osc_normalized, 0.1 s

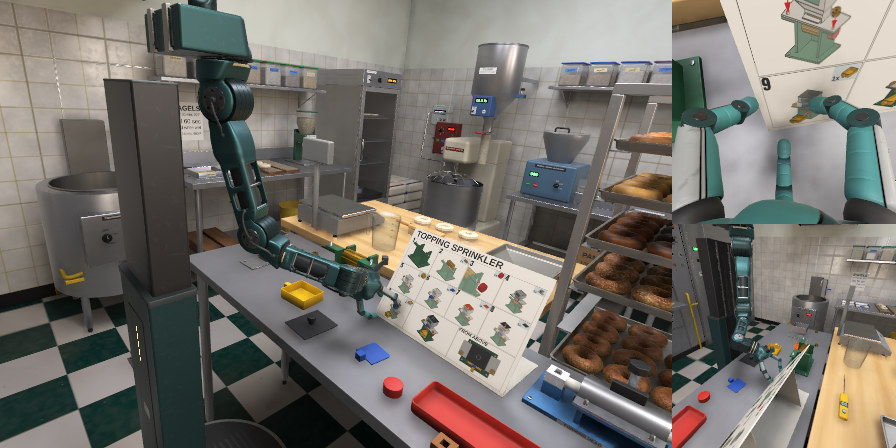R 437 -272 49, 65 -14 -75, -56 -76 -33, 68, tips 0 -43 152, 36 21 152, -36 21 153. Base. Camera -368 -886 634, 65 69 -32, 74 -67 6

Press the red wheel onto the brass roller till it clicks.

[0.042, -0.007, -0.001, 0.001, 0.001, -0.022, 0.08, 0.000, -0.001, 0.006, 0.000, 0.000, 0.000, 0.000, 0.000, 0.000, 0.000, 0.000, 0.000]
